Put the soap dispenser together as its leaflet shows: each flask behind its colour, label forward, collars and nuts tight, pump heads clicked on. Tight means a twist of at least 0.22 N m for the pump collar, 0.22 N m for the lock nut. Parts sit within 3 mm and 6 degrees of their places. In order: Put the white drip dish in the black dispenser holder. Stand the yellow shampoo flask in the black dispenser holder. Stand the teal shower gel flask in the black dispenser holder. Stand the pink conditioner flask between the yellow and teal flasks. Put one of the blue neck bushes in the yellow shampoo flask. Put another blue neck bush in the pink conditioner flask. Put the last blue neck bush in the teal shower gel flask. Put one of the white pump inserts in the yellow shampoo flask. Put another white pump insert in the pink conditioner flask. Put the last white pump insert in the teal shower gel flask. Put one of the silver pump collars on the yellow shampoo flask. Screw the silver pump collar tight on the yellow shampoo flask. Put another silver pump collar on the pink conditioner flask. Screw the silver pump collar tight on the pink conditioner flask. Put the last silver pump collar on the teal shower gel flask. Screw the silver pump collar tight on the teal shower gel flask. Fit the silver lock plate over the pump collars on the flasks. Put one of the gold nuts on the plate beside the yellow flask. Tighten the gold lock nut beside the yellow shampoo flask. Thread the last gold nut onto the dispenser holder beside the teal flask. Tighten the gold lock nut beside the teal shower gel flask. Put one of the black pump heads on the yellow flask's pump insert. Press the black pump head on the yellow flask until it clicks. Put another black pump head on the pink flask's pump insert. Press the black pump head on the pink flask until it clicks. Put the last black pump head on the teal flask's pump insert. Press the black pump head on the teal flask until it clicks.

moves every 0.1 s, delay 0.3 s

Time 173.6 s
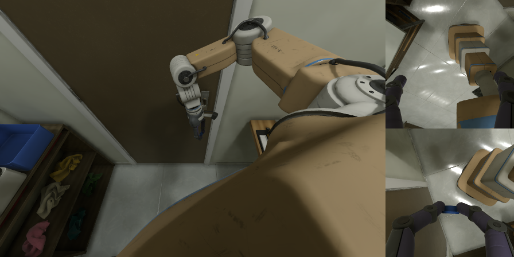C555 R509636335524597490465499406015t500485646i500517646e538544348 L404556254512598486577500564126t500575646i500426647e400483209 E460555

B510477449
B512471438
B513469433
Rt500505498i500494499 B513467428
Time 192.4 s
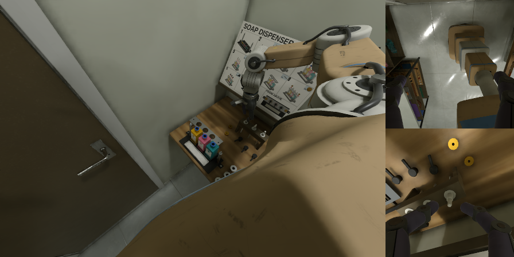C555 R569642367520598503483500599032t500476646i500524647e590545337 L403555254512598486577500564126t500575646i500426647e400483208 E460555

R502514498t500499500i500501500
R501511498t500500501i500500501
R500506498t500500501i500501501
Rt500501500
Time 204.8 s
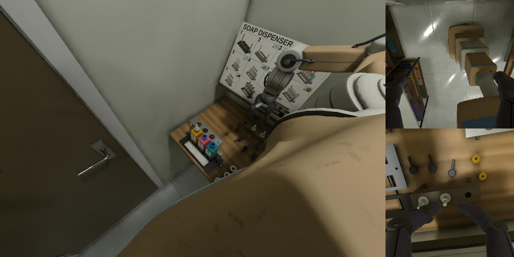C555 R578637357500600500453500588024t500480646i500520647e608542321 L403556254512598486577500564126t500575646i500426647e399483208 E460555

hold
hold
hold
hold
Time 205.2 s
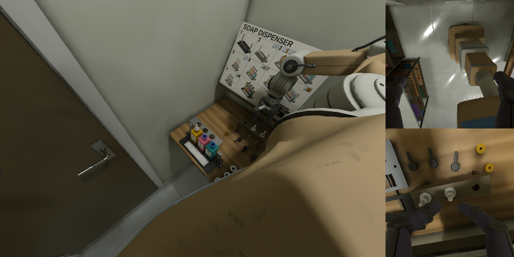C555 R582642357500600499458500591024t500480646i500520647e609542320 L403556254512598486577500564126t500575646i500426647e399483208 E460555

hold
R498499498
hold
R499498498
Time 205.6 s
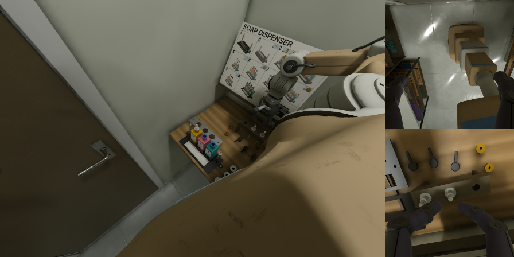C555 R582642357500600500458500591024t500480646i500520647e609542320 L403556254512598486577500564126t500575646i500426647e399483208 E460555

R500498498500501500500
R500498499
R500499499
R500501499
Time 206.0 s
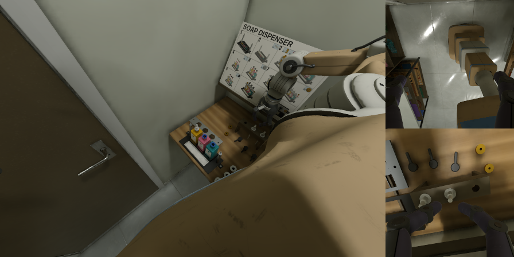C555 R582642357500600500458500591024t500480646i500520647e608542321 L403556254512598486577500564126t500575646i500426647e399483208 E460555

R500503498
R500504499
R500504499
R500504498
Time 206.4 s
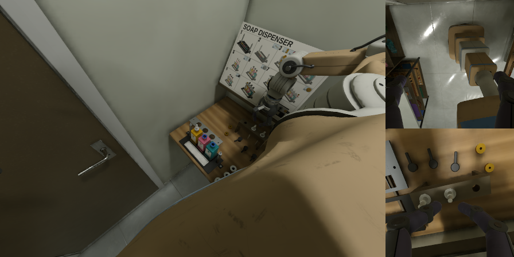C555 R582643357500600499458501591024t500480646i500520647e608542321 L403556254512598486577500564126t500575646i500426647e399483208 E460555

R500503498
R500503499
R500504499
R500504498
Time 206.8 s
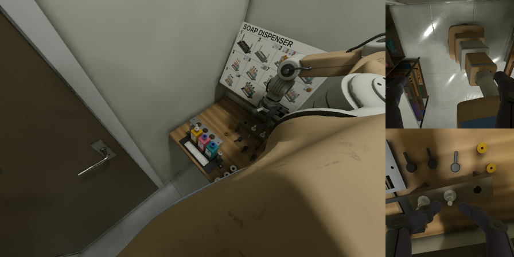C555 R582645357500600499458501591024t500480646i500520647e607542322 L403556254512598486577500564126t500575646i500426647e399483208 E460555

R500504498
R500504498
R500504499
R500503499
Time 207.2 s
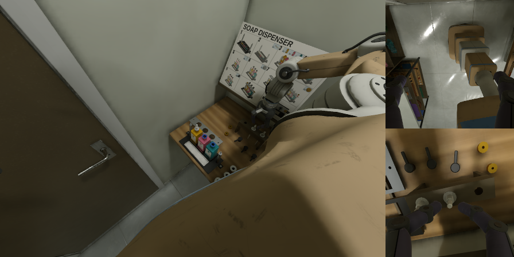C555 R582647357500600499458501591024t500480646i500520647e606542323 L403556254512598486577500564126t500575646i500426647e399483208 E460555

R499504498
R500504498
R500504499
R500503499
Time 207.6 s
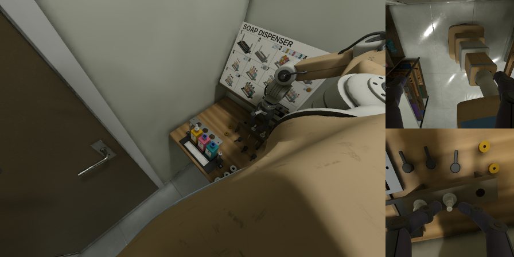C555 R582650357500600499458501591024t500480646i500520647e605542325 L403556254512598486577500564126t500575646i500426647e399483208 E460555

R500503498
R500503498
hold
hold
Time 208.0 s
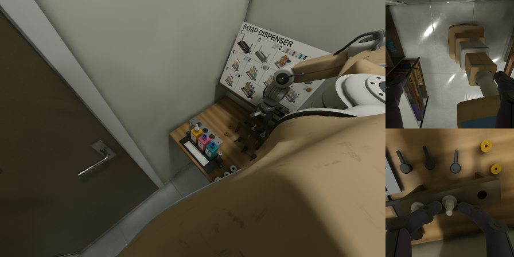C555 R582653357500600499458501591024t500480646i500520647e603542326 L403556254512598486577500564126t500575646i500426647e399483208 E460555

hold
Rt500504501i500494500
hold
Rt500505500i500494500
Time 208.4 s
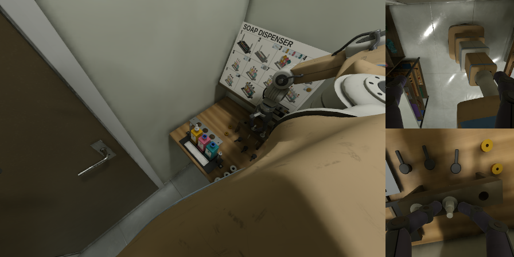C555 R582653357500600499458500591024t500480646i500520647e603542327 L403556254512598486577500564126t500575646i500426647e399483208 E460555

Rt500506500i500494500
Rt500506500i500494500
Rt500506500i500494500
Rt500505497i500492496
